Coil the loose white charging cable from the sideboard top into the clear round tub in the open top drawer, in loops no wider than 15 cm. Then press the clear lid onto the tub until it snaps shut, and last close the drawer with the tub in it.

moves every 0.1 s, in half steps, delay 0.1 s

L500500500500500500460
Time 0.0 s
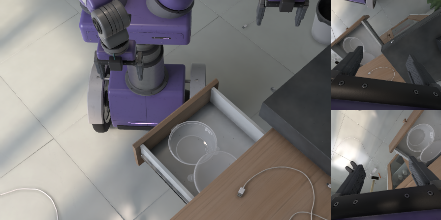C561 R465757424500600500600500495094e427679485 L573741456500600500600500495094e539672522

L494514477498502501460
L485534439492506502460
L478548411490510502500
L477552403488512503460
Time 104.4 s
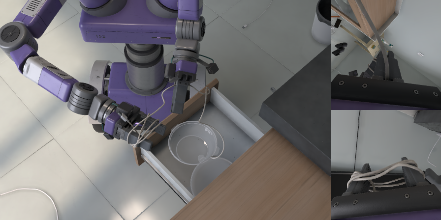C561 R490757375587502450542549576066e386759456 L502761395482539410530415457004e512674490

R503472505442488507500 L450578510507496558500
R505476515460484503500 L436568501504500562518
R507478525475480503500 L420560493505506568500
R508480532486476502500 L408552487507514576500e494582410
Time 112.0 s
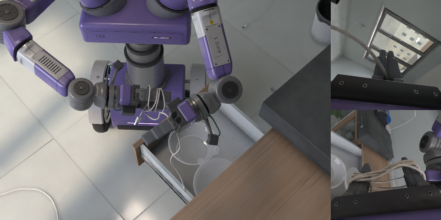C561 R497764406597523502523404482066e386737456 L484739366418515444504405469004e514696459

R491516456422500516500 L532474527500458476500
R488512455422500516500e497512499 L533482533502458481500
R489506452423500518500e497514499 L533492538506460484500
R490504450423500518500e495512503 L536504540508462488500
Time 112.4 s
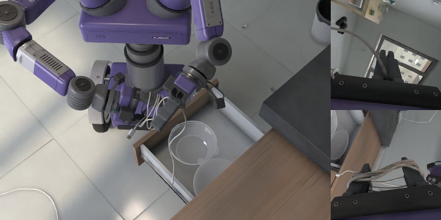C561 R495767397594531486534414537066e386738456 L490734372442526423499405469004e513680477

R490498450422500516500 L535512543508464490500
R489494452422502516500 L534524546510464493500e495476555
R490490454423502518500 L532532545511466495500e476482544
R491484456423502518500 L526542543509470500500e467490529
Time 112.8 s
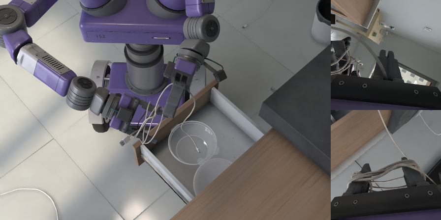C561 R493767386590529468543453577066e385741456 L498738382466535412502407462004e514673492

R490482459423502518500 L526550541509474505500e463498515
R492478464423502516500 L521558536508478507500e460504499
R495474469423500516500 L515562533508482512500e460508485
R495470474422500516500 L505570529507484521500e466514469
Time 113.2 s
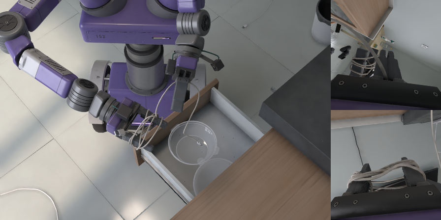C561 R491762378587516453546508588066e385748456 L502749390481539410513410458004e506672495

R498470481422498516500 L494574525507484530500
R499468489421494515500 L480580523508486540500
R500468496425492515500 L465582519508490551500
R502472504442488509500 L450576510507494558500
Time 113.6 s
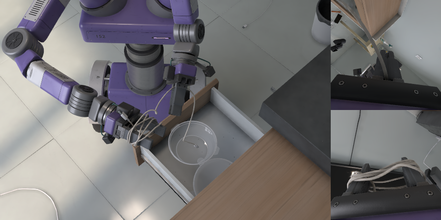C561 R490756375588498452540560570066e388766456 L500765396481539410539419456004e500676487

R507474515460484503500 L436568501504500562517
R507478525476480500500 L420560493503508569500e494570410
R508480532486478502500 L408554487505514577500e500580410
R510484535493478503500e502490495 L410544482507522576500e513586414
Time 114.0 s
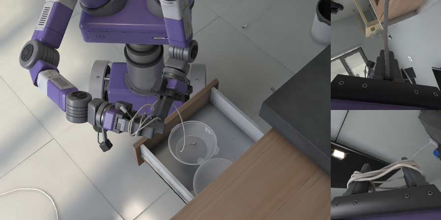C561 R491750378593489465530577556066e396781457 L485779395463528412571448453004e499688469

R511486539499480503500e489478496 L421534477509530571500e526588422
R510488541507484501500e482480499 L437526474507538558500e530584436
R509492542517488499500e482488504 L449520471504542547500e528580447
R508494540527490496500 L460512466499540527500
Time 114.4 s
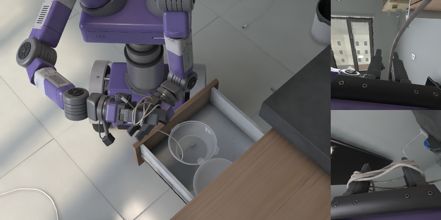C561 R493748386597491477522577560066e395778457 L470786390435508424575488435021e503707452

R508496540535490495500 L469508461493538510500
R508498540547488492500 L474504463488532497500
R507500534560488487500 L480502465484526490500
R505500524578490484500 L488500475487516491500
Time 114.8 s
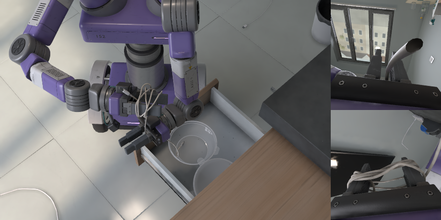C561 R495747395598492482519555582066e390775458 L463788382418499443557488419021e506719446

R504498514591490482500 L497500484493508494500
R502500508598490483500 L500498491497504497500
R501500506600490482500 L501498493497504497500
R501500506600490482500 L499498494497502497500
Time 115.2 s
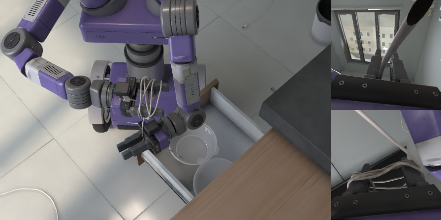C561 R496747398598492484515489598066e386769458 L462788379414500449551482416021e505722445

R501500506600490482500 L499496494497502497500
R502500504600490482500 L499496494497502497500
R502500504600490482500 L500496496497504497500
R502500504600490482500 L500498496
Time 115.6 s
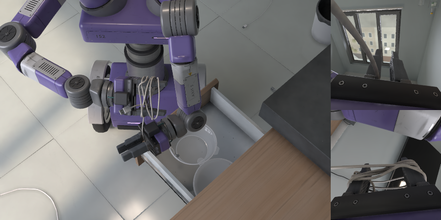C561 R496747399598491485504424565066e383762458 L462787378413500450549479415021e505723445

R501500506600490482500 L500498496497502499500
R500500504599492485500 L500498496496502500500
R502500504599490485500 L502496495495502498500
R502500504600490482500e501472497
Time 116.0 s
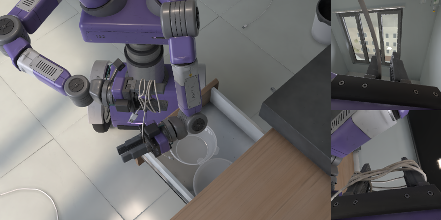C561 R496747400598492485491400497066e382754458 L463787377412500452547476415021e506723444

R499500503600492482500 L503496497
R499500503601490484500 L500500496497502499500
R502500504599490485500 L501502493
R503500505599490485500 L501506493
